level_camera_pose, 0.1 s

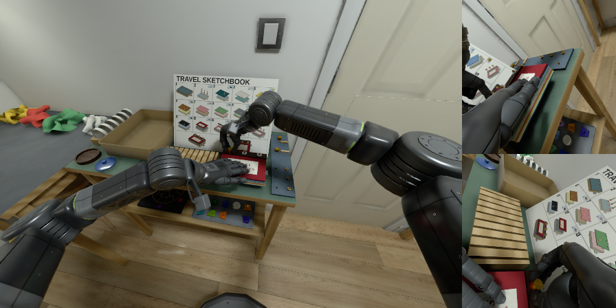R -7 378 430, -5 100 0, -71 -3 70, 8, tips 9 36 123, 24 57 124, 6 61 125, -10 40 60, -21 40 54. L -30 423 284, 9 99 8, -77 12 -62, 30, tips 56 -104 75, 27 -143 97, 4 -154 102, -18 -145 98, -40 -123 85. Base. Head 4 33. Camera 1255, -1 68 73, 100 1 0
R498594358495600500429497570008t500500500i500500500m500500500r500500500l500500500 L493606321509599508423512438030t500500500i500500500m500500500r500500500l500500500 B500500500 E500500

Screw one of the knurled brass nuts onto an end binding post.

R498594358495600500442497581000t511526489i497489496m499485493r500501498l500501498 L492609321504600503422505437015m501522519r500501501l500501501
